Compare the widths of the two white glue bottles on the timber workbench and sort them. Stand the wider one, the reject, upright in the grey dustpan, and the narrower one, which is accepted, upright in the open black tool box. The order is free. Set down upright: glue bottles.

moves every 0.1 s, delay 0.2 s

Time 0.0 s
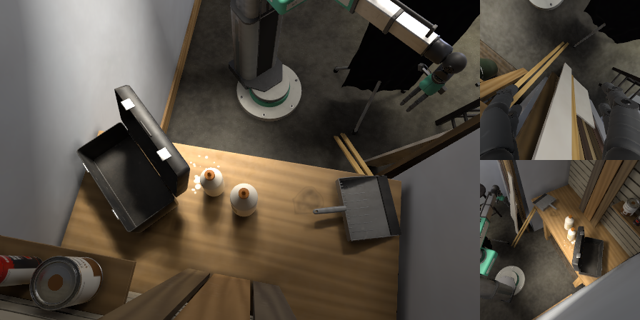C573 R687816417500600500582500558126t518426647i518574647m482574647r482426647e669754434

hold
R496500498498501499500
R489500494496503497500
R480499489493506495500
R472498484489508493500
R467496482487510493500
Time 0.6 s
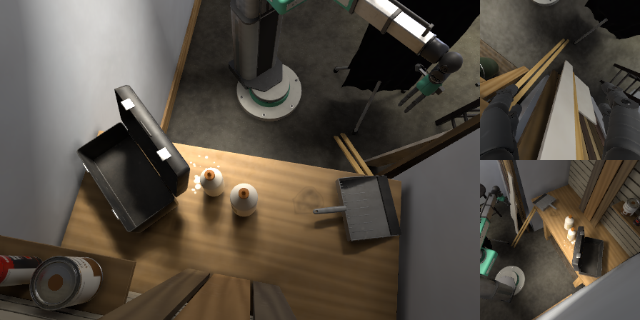C573 R684815415503600496584500555126t518426647i518574647m482574647r482426647e666754435

R464494481487511493500
R463493479487511494500
R461492478487512495500
R460491477488512496500
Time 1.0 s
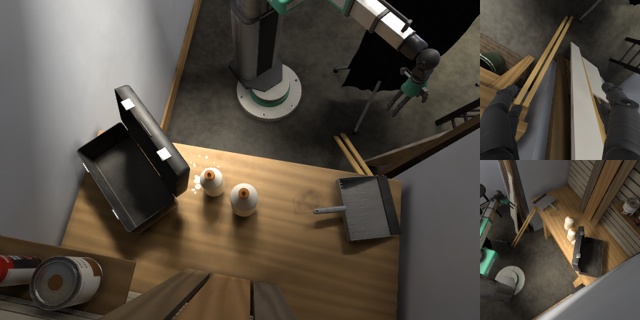C573 R669813406511596476591500541126t518426647i518574647m482574647r482426647e649754439

R458491476488512497500
R458490475489513497500
R458490476490513498500
R458491475491513499500
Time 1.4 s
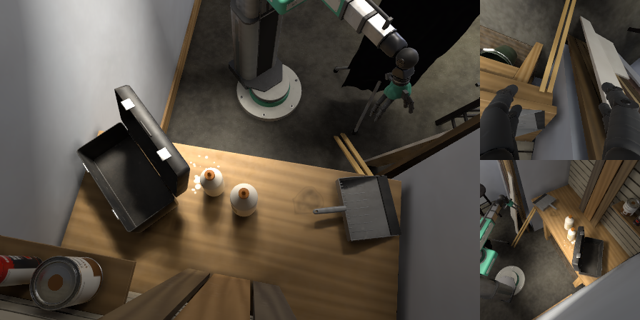C573 R649809393510589455598500521126t518426647i518574647m482574647r482426647e628754441

R457491474492513500500
R457492474493514500500
R458493475494514500500
R458493474494513501500
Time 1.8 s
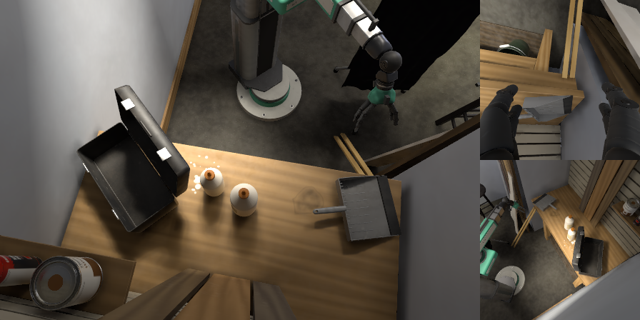C573 R632805383502583445600500504126t518426647i518574647m482574647r482426647e619754439

R457494474495513501500
R457495474496514501500
R458495473496514501500
R458496473497513501500
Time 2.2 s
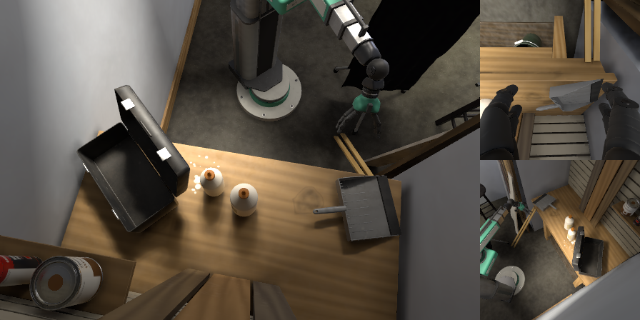C573 R613803372490579439599500484126t518426647i518574647m482574647r482426647e609754433

R457497474498513501500
R457497474498513501500
R458498473498514501500
R457498473499514501500
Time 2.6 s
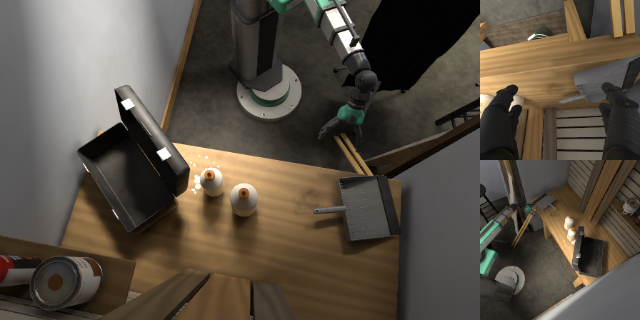C573 R591801359476576440593500462126t518426647i518574647m482574647r482426647e598754419

R457499473499513501500
R457499473499513501500
R457499473500514501500
R458499472500514500500
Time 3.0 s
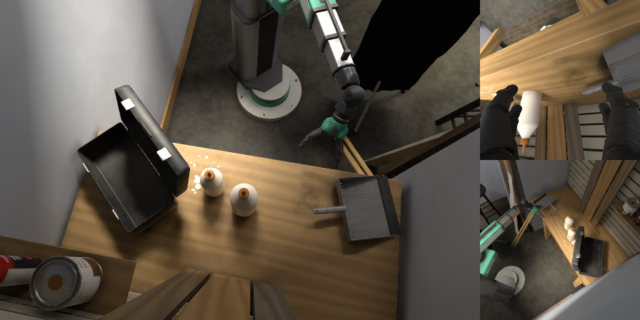C573 R571800347463575445583500444126t518426647i518574647m482574647r482426647e588754405

R457499473500513500500
R457500473500513501500
R457500473500513501500
R461500474499512500500
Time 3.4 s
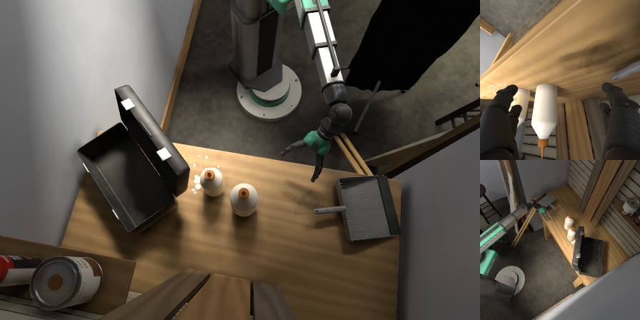C573 R554800337454575453571500430126t518426647i518574647m482574647r482426647e580754392

R466499479500511500500
R474499484500508500500
R482499488500506500500
R490499494
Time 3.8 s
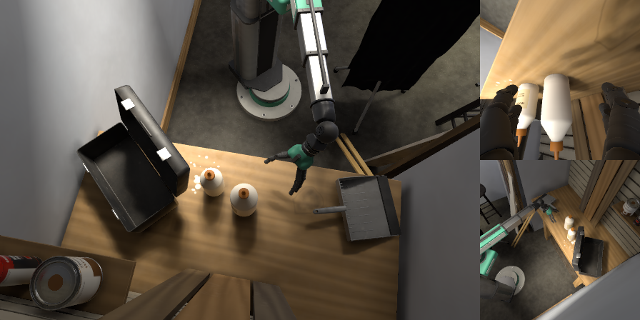C573 R538800326446575462558500419126t518426647i518574647m482574647r482426647e570754376

R496499498500501501500
R499500500
hold
hold
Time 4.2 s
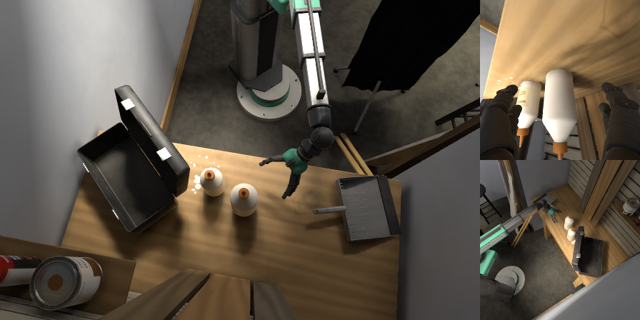C573 R534800324444575464555500416126t518426647i518574647m482574647r482426647e566754371

R495500496
R487500490500501499500
R476501483500503499500
R467501477500504500500
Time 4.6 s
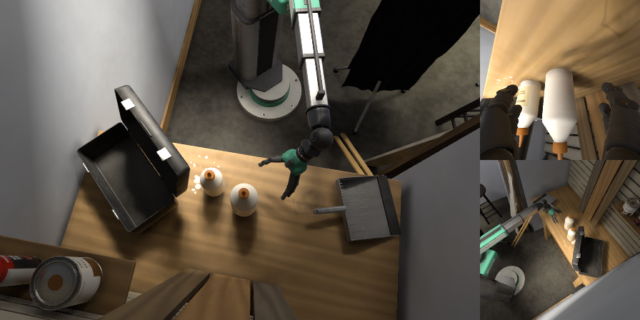C573 R532800323444575464554500416126t518426647i518574647m482574647r482426647e566754371

R462501473500504500500
R460500473500503500500
R463499478500502500500
R470499483
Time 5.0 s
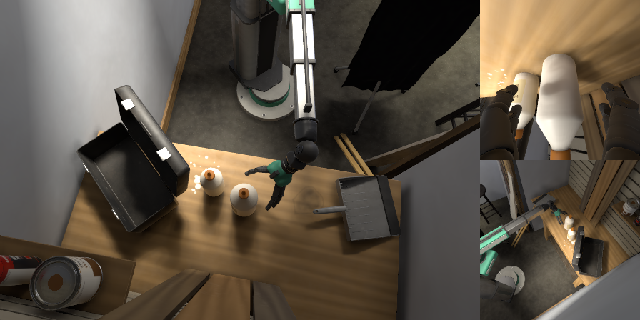C573 R515801311443575467549500413126t518426647i518574647m482574647r482426647e551754356

R478499488
R486500492
R492500496
R496499498
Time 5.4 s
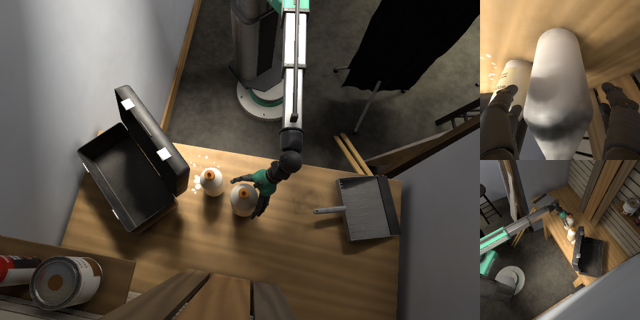C573 R505801306442575468549500413126t518426647i518574647m482574647r482426647e543754351

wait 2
R501500500t500501500i500499500m500499500r500501500
Rt500509500i500491500m500491500r500509500
Rt500512500i500488500m500488500r500512500
Rt500511500i500489500m500489500r500511500
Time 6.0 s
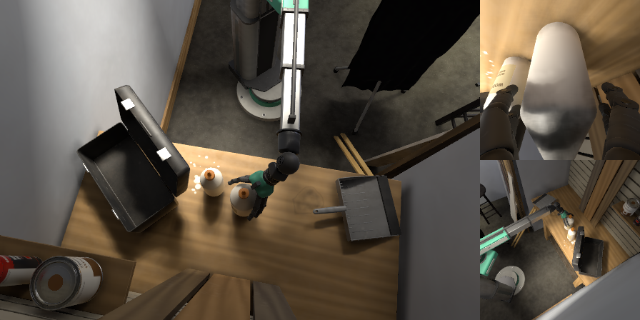C573 R504800305442575468549500413126t518427647i518573647m482573647r482427647e541754350

Rt500508499i500490499m500490499r500510499
Rt500506500i500489500m500489500r500511500
Rt500505500i500489500m500489500r500511500
Rt500494500i500488500m500488500r500499500
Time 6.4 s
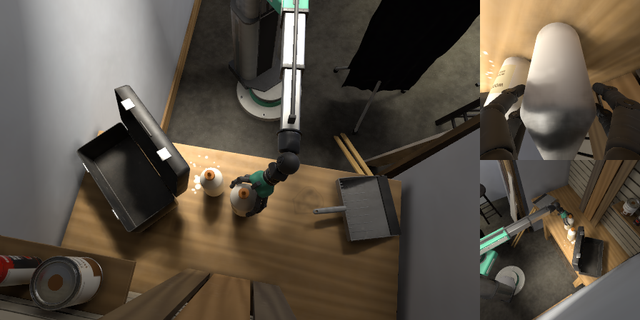C573 R504800305442575468549500413098t518442646i518556647m482556647r482444647e541754350

Rt500492500i500501500m500495500r500499500
Rt500510501i500484500m500485500r500518500
Rt500526500i500468497m500469496r500537497
Rt500534498i500456492m500457491r500548492
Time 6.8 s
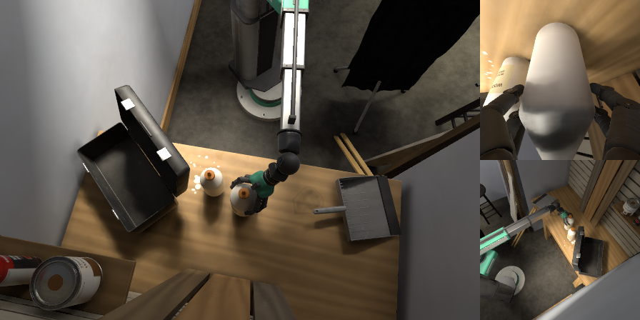C573 R504800305443575468549500413097t518439647i518552647m482549647r482444647e541754350

Rt500529499i500456492r500546493
Ri500456492m500458491
hold
hold
hold
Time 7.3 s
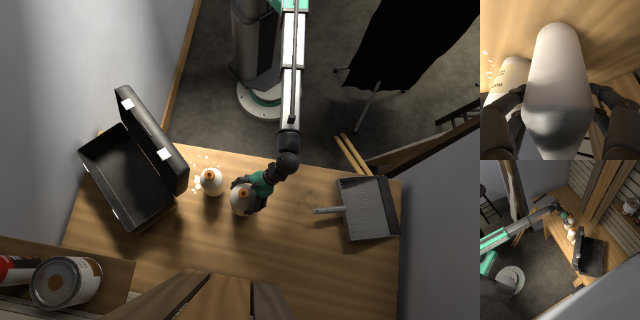C573 R503801305443575468549500413089t518445647i518550647m482547647r482447647e541754350

R501499501
R501494501e501494500
R502486501e501485500
R501476501e502480500
R500470502e503478501
R501467502e505478503
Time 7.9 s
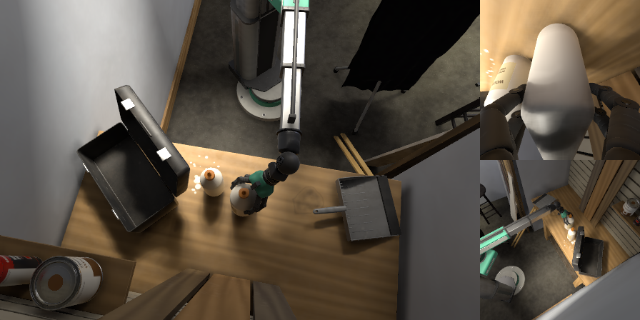C573 R504797305443576468549500413089t519445647i518550647m482547647r482447647e541752350

R502469501e505478502
R502471502e503478501
R501476502e499478499
R500485502e496485497
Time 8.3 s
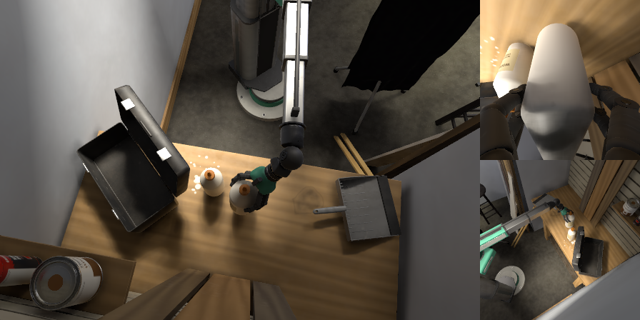C573 R504784305441574467549500413089t519445647i518550647m482547647r482447647e542739350

Re497495497
hold
hold
hold
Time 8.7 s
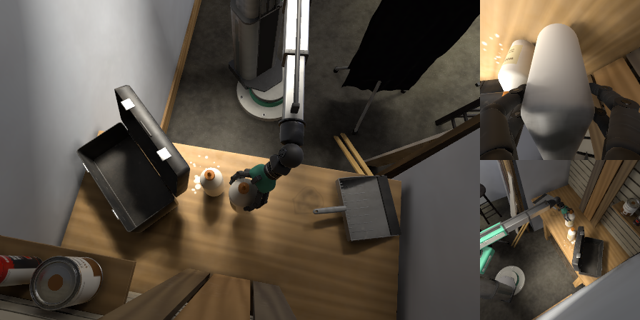C573 R503781305443575468549500413089t519445647i518550647m482547647r482447647e541734350

R503498502
R512498501500497500500
R524498501501492500500
R538498502501488500500e524502513
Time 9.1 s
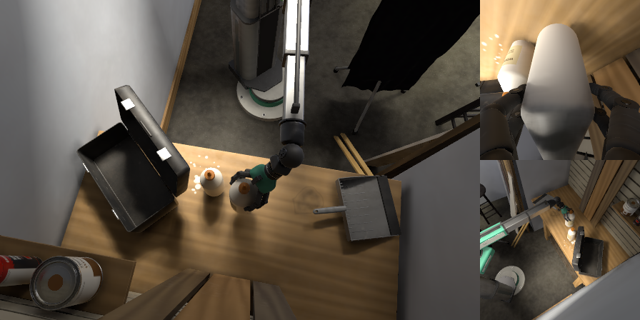C573 R505781305443575467550500413089t519445647i518549647m482547647r482447646e542734350

R547499502500485500500e530503517
R553499502499483500500e532504518
R552499502500483500500e531503516
R551498502500484500500e530502514
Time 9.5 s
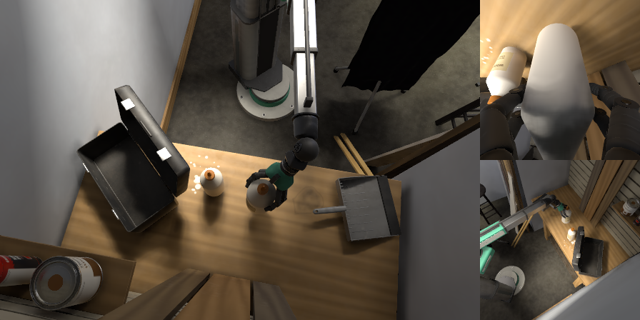C573 R522781304450575457565500424089t519445647i518550647m482547647r482447646e551734355

R551498501500484499500e529502513
R551499501500483499500e528502512
R551499501500483500500e527503511
R551499502500483500500e527503509
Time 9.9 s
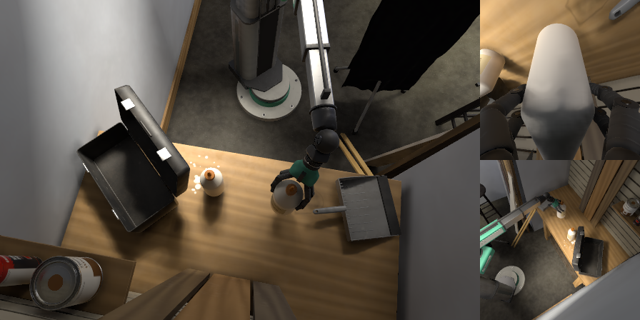C573 R545781304463575446582500443089t519445647i518550647m482547647r482447646e565734362

R551498501500483500500e527503508
R550498501500483500500e525502506
R551499501500483499500e525503505
R550499501500484499500e525503504
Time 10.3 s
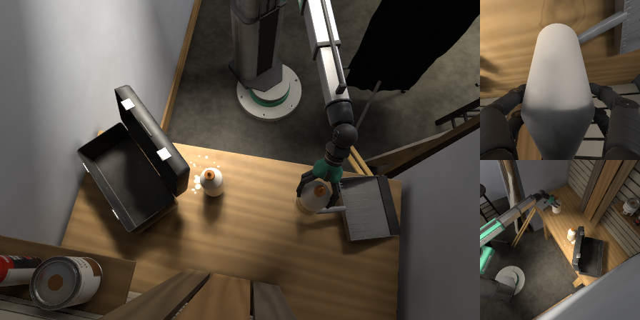C573 R568781303477575438594500466089t519445647i518550647m482547647r482447646e577734366

R550498501500484500500e525503502
R550498501500483500500e525502501
R551498501500483500500e525503499
R550498501500483500500e524503498
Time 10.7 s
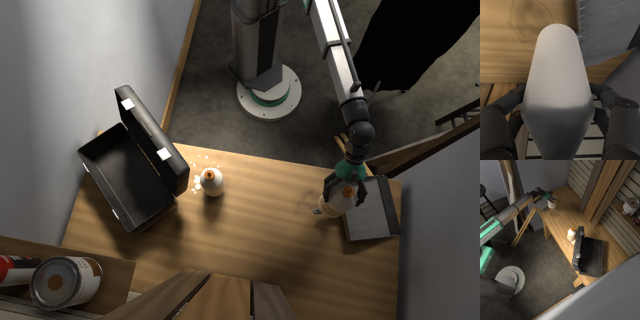C573 R593781302496576435600500494089t519445647i518550647m482547647r482447647e591734368

R549499501500484499500e524503496
R540499501500486499500e520503496
R532498501500489500500e516503496
R521498502500492500500e511502497
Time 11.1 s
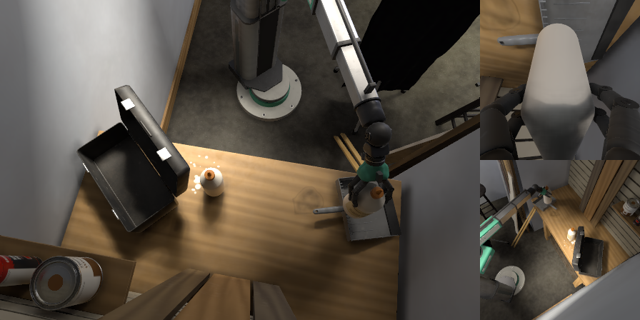C573 R613781302510575435599500515089t519445647i518550647m482547647r482447647e599734367

R514498502500495500500e507503498
R506498502e504503499
Re501503499
R499498502
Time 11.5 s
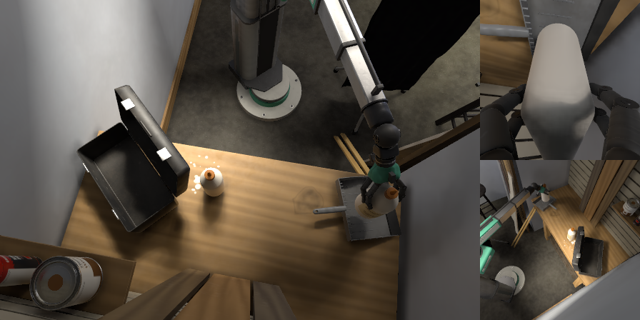C573 R622781302517575437597500526089t519445647i518550647m482547647r482447647e605734365

hold
R500499502e499503503
R499503502e499508503
R499511503e499513502
R499519502e500519500
